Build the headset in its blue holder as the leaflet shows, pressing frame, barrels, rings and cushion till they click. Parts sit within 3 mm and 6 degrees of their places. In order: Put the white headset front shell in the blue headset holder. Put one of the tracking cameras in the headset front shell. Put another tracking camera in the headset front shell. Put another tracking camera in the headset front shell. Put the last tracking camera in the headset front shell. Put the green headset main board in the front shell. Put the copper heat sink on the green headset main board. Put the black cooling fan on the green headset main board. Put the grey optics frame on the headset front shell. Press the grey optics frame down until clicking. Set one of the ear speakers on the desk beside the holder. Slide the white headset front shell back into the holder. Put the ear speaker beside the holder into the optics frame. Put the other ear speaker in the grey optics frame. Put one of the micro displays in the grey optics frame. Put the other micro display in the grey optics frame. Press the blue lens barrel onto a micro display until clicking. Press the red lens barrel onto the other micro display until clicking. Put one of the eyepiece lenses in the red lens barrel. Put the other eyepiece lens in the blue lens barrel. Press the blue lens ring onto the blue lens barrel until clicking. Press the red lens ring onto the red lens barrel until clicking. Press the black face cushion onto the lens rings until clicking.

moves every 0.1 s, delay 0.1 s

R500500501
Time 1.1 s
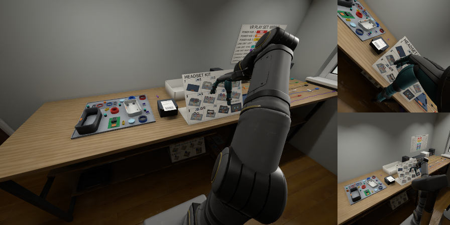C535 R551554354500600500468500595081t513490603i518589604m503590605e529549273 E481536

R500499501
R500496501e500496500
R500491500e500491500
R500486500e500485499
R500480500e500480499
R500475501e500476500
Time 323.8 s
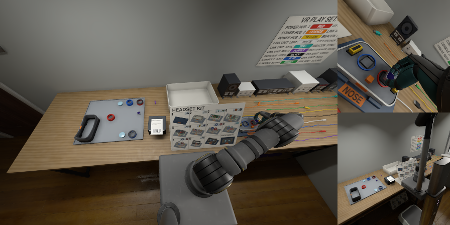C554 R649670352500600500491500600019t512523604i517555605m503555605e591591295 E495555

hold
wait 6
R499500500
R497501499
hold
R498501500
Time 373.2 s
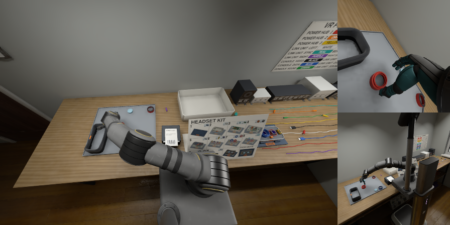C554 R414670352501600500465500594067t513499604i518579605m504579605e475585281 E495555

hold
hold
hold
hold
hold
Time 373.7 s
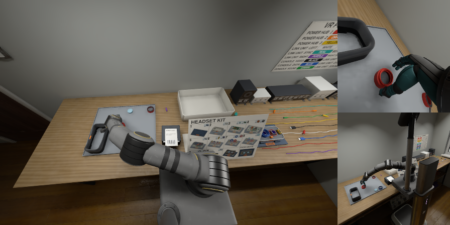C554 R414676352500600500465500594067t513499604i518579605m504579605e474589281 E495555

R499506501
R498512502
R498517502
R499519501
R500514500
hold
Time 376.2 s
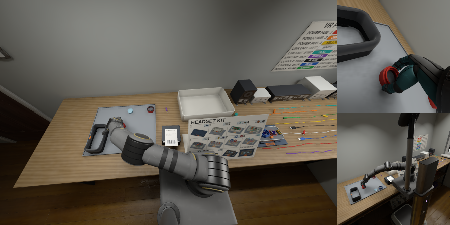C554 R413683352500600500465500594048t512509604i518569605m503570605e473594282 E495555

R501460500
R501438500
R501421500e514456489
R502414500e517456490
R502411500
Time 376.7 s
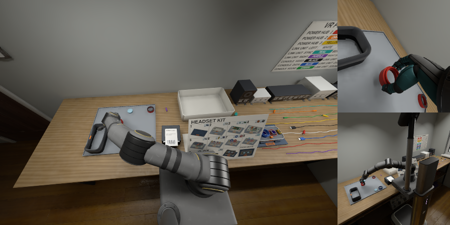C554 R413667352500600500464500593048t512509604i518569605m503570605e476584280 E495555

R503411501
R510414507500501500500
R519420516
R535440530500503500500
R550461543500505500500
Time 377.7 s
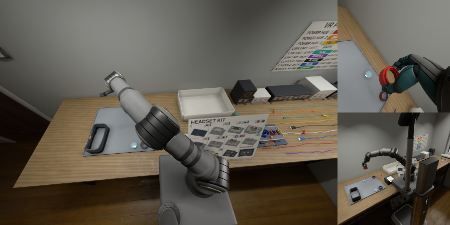C554 R436624372500600500472500596048t512509604i518569605m503570605e493562286 E495555

R569500558500507500500
R570500557500507500500
R572500554500507500500
R576500547500507500500
R581500540501507500500
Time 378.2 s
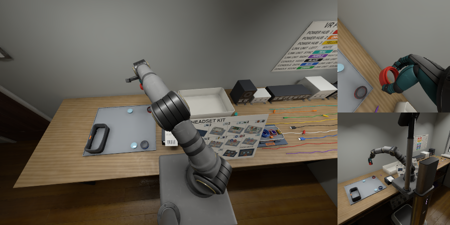C554 R463624394499600500481500598048t512509604i518569605m503570605e501562298 E495555

R584499531501507500500
R587499524501507500500e528494512
R588500520500506500500e529494511
R588500518500506500500
R588500518500507500500
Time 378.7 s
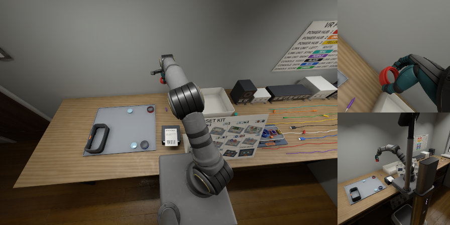C554 R495624406499600500490500599048t512509604i518569605m503570605e512560305 E495555

R588500518500507500500
R588500517500507500500
R589500516500507499500
R589500511500507499500
R589500505500507500500
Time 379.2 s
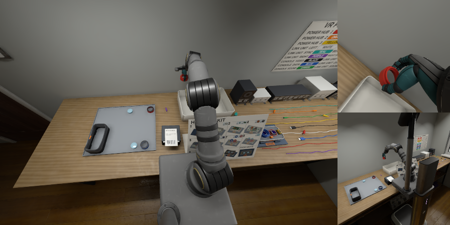C554 R528624413500600500499500600048t512509604i518569605m503570605e524561311 E495555

R589500495500506500500
R588500486500506500500
R587500478500506500500
R586500474500507500500
R585500472500507500500
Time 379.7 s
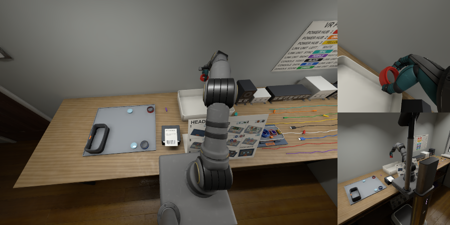C554 R563625411500600500507500600048t512509604i518569605m503570605e538562312 E495555

R585500472500507500500
R585500472500507500500e532506497
R585500472500507500500e533510499
R584500470500506499500e534512499
R583501467500506499500
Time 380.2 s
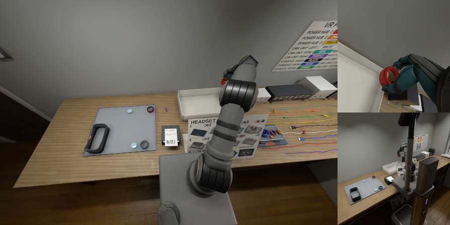C554 R595625400499600500517500599048t512509604i518569605m503570605e551563311 E495555

R579501461500507500500
R575502454500507500500
R569502445500507500500
R564502439500507500500
R561503436500507500500
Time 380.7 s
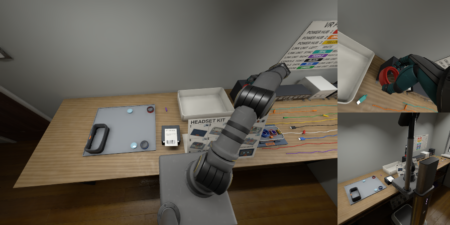C554 R626625384499600500525500597048t512509604i518569605m503570605e564566307 E495555

R560503435500507500500
R560503434500507499500
R559503434500507500500
R559504434499506500500
R558507435499506500500
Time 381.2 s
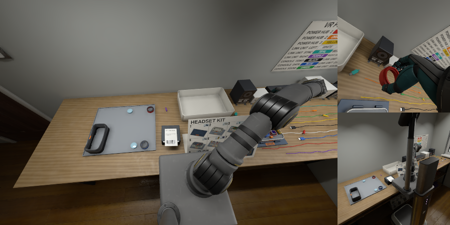C554 R649626359500600500534500594048t512509604i518569605m503570605e574567299 E495555

R555517438500506500500
R549527445500505500500
R534525461500504500500
R519516478
R507506491500501499500
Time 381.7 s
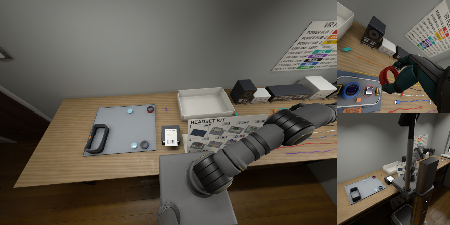C554 R669633336499600500541501591048t512509604i518569605m503570605e587577291 E495555

hold
R500500500
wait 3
R499500501
R498500501
hold
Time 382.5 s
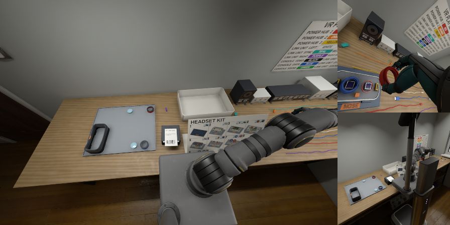C554 R671635334500600500542500591048t512509604i518569605m503570605e588578290 E495555

hold
hold
hold
R501523500
R502547500
R502570500
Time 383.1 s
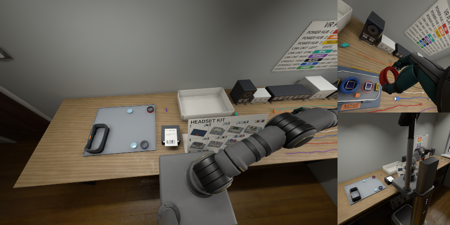C554 R671636334500600500541500591048t512509604i518569605m503570605e588578290 E495555

R501579500e512532505
R500572500
R499557500500500499500
R499538500
R499523500
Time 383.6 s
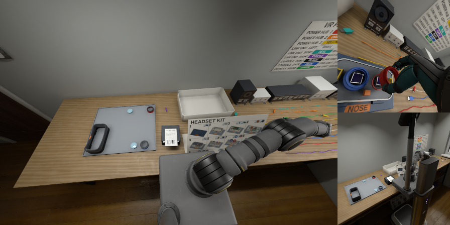C554 R672663334499600500541500591048t512509604i518569605m503570605e592589291 E495555

R499512500
hold
hold
hold
hold
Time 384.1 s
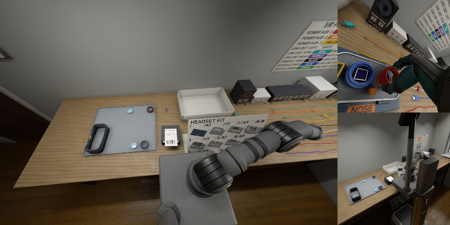C554 R671669334500600500541500591048t512509604i518569605m503570605e593592291 E495555

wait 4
R500501500i499487499m502493499
R499502499
R498504499
R498505499
R499506500
R499506500
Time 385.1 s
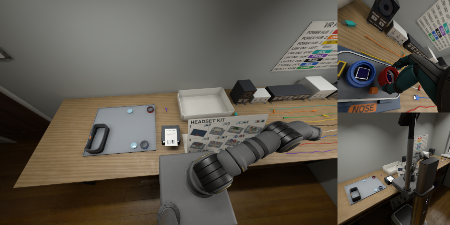C554 R671670334500600500541500591048t512509604i518570605m504571605e593592291 E495555

R500505501
R500504501
hold
R500502501
R501501502
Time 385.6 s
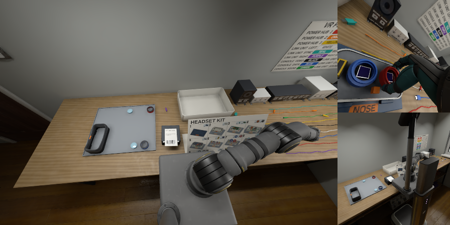C554 R671672334500600500541500591048t512509604i518570605m505571605e594594291 E495555

R501502502
hold
R500502501
R499502500
R499502500
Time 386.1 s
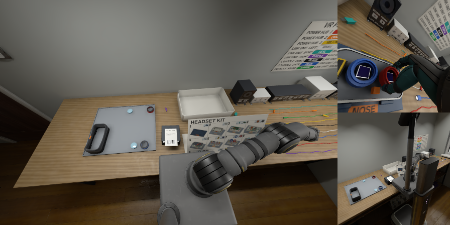C554 R672673334500600500541500591048t512509604i518570605m505571605e594595291 E495555

R499502500
R499502500
R499503500
hold
hold
R500500501
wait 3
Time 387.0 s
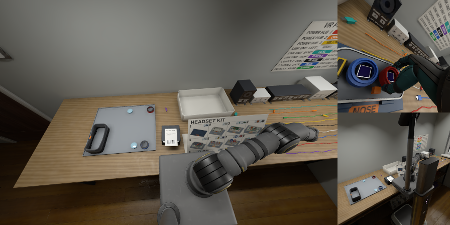C554 R672673334500600500541500591048t512509604i518570605m505571605e594595291 E495555

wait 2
Rt503524496i499484498m499492499
R499502500t504535490i499477495m499488498
R499503500t504537489i499475495m500487498
R499505500t504538488i499474494m501486497
R500506500
R500508501
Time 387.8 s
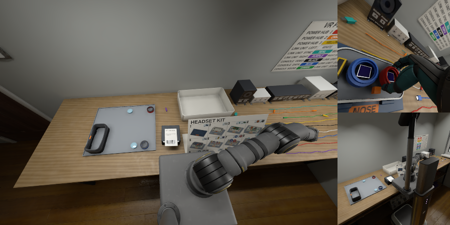C554 R672673334500600500541500591047t513510604i518569605m504570605e594595291 E495555

R500509500
R500511500
R500512500
R499514500
R499515500
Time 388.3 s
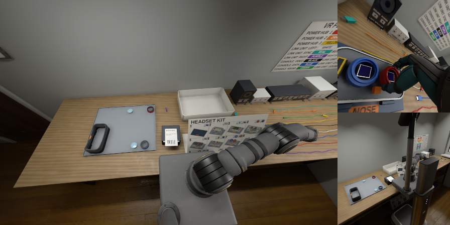C554 R672674334501600501541499591047t513510604i518569605m504570605e595596291 E495555

R500500501
hold
hold
R500501500500500500500
hold
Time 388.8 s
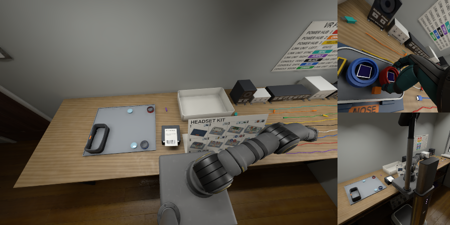C554 R672674334500600500541500591047t513510604i518569605m504570605e594596291 E495555

hold
R500501500
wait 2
R500500500t501520497i499487499m500493499
Rt500499500i500499500m500499500
R500499500i500501500m500501500
Rt500499500i500501500m500502500
R499498500t500499500i500502500m500502500
R499496500t500498500i500502500m500503500
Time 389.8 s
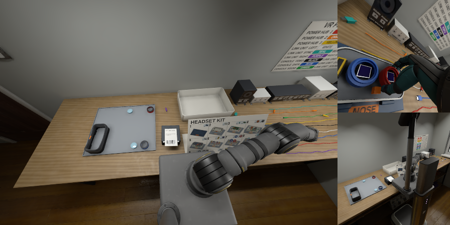C554 R672674334500600500541500591052t513507604i518571605m504572605e594596291 E495555

R499492500t500492500i500508500m500508500
R500485501t500494500m500506500
R500464501t500497500i500503500m500503500
R499442501i500499500m500498500
R499424501t500501500
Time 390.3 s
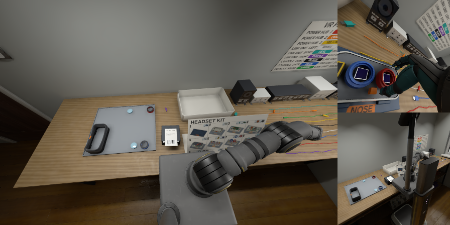C554 R672667334500600500541500591065t513501604i518578605m504578605e593593291 E495555

R496417502
R485421511500499500500
R471432522500497500500
R455453536500494500500
R443473546499492501500
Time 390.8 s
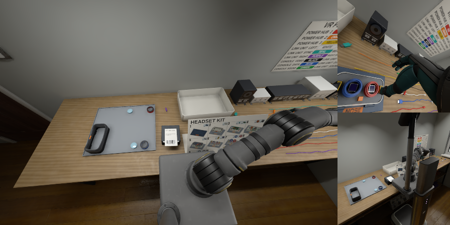C554 R667638338501600501540499592063t513502604i518577605m504576605e586577291 E495555

R436488553499490501500
R432495555500489501500
R431498556500489500500
R430499556500489500500
R431500556500489500500e469488517
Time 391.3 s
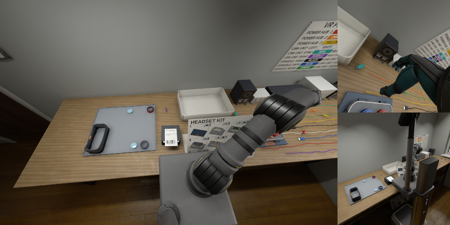C554 R643634358501600500527499596063t513502604i518577605m504576605e573564296 E495555

R431500556500489500500
R430500555500489500500
R428500551500489501500
R424500543500489501500
R420500535500489501500
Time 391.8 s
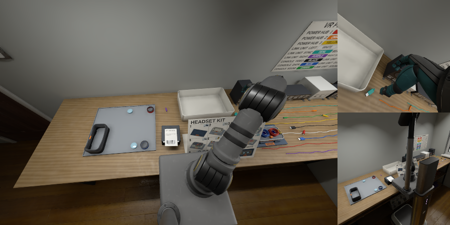C554 R616634379500600500513500599063t513502604i518577605m504576605e562561302 E495555

R416500526500489500500
R414500519500489500500
R413500514500489500500
R413500512500488500500
R412500511500488500500
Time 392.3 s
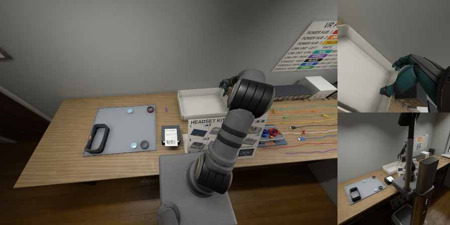C554 R583634389501600500498500600063t513502604i518577605m504576605e551555302 E495555

R412500511499488500500
R412500510499488500500
R412500509500489500500
R413500502500489501500
R413500495500488501500
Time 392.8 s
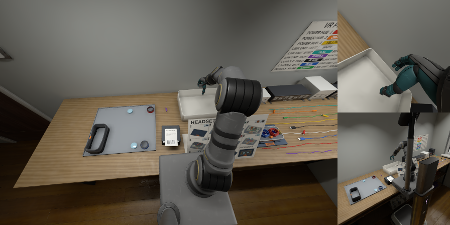C554 R549634393501600500483500599063t513502604i518577605m504576605e540552300 E495555

R415500484500488501500
R417499475500487500500
R419499468500488500500
R420500464500488500500
R420500463499487501500
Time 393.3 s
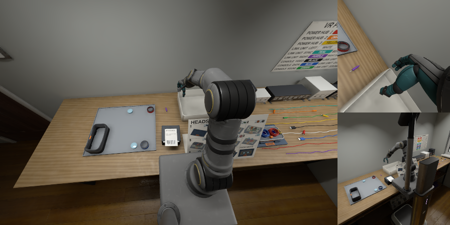C554 R517634386501600500467500594063t513502604i518577605m504576605e532549295 E495555

R420500462499487501500
R421500462499487500500
R422500460500487500500
R426501454500487500500
R432501447500487501500
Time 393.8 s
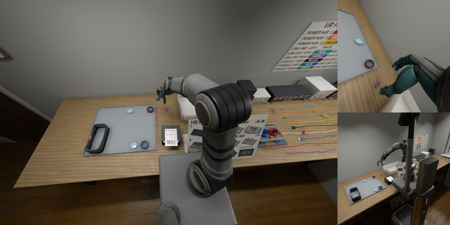C554 R485634372501600500451500587063t513502604i518577605m504576605e525547288 E495555

R439503439500487501500
R445503432500486501500
R450504428499486500500
R455503430499486500500
R468502448499490500500
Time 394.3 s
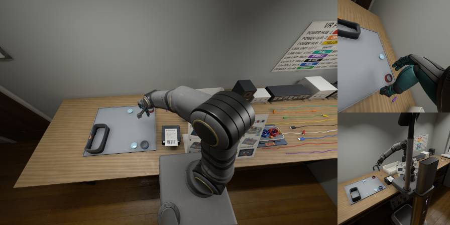C554 R462635347501600501437500577063t513502604i518577605m504576605e522545280 E495555

R482502470
hold
hold
hold
hold
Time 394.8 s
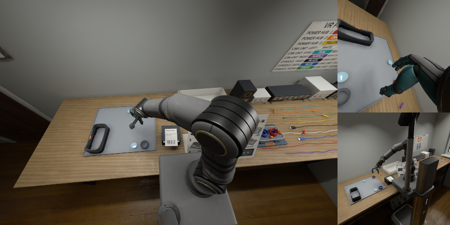C554 R456636337500600500431500573063t513502604i518577605m504576605e522544276 E495555

R487499478500495501500
R473501457500491501500
R464513442500489501500
R464529443500490500500
R473552457
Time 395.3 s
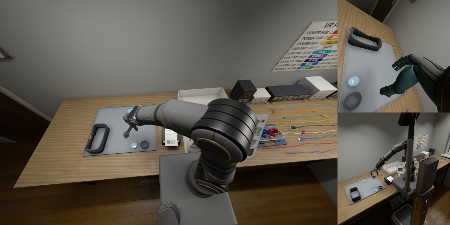C554 R448638325500600500426500567063t513502604i518577605m504576605e522544274 E495555

R484569473
R493580487e425535478
R498581495500499501500e425545480
R501570501e437546486
R502556503
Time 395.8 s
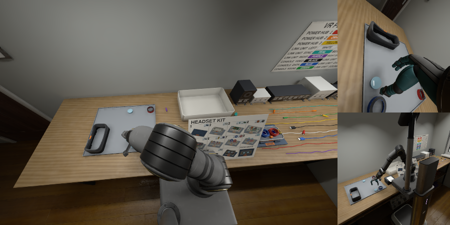C554 R442665316501600499423501564062t513502604i518577605m504576605e499553268 E495555

R502537502
R502523501
R501512501
hold
hold
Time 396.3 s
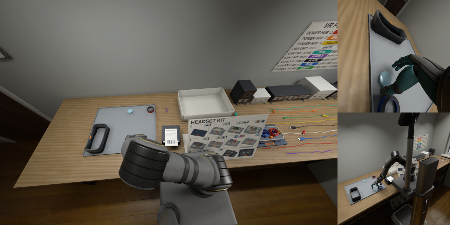C554 R442678316500600500423500563062t513502604i518577605m504576605e486565266 E495555

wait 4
R501499500
R502499500
hold
hold
hold
R500504501t500504500i500498500m500497500
R500508501t500505500i500496500m500495500
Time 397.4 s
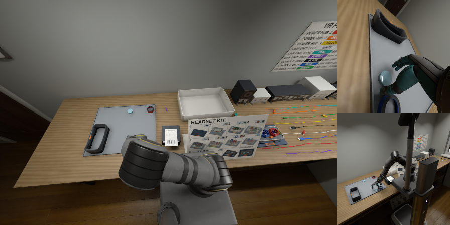C554 R442678316500600500423500564062t513502604i518577605m504576605e485565266 E495555

R500512501i500496500
R501513500t500505500m500499500
R501510500t500516499i499491500m500495499
Rt499500500i500499500m499500500
hold
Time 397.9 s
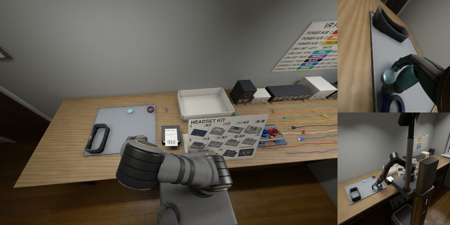C554 R442682316500600500423500564048t513511604i518571606m504571605e483568266 E495555

R501500501m500502500
Rt500497500i500501500
hold
Rt500503500i500498500m500497500
Rt500505500i500496500m500495500
Rt500505500i500496500
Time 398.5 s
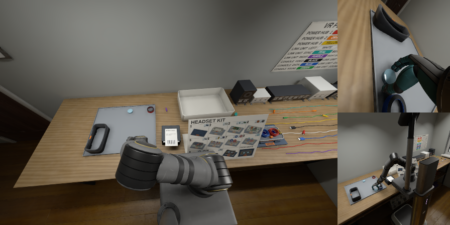C554 R442683316500600500423500564049t512509604i518571605m504570605e482569266 E495555

Rt500505500i500495500m500495500
Rt500504500i500495500m500495500
Rt500504500i500495500m500495500
Rt500504500i500495500m500495500
Rt500499500i500497500m500495500
Rt500504500m500499500
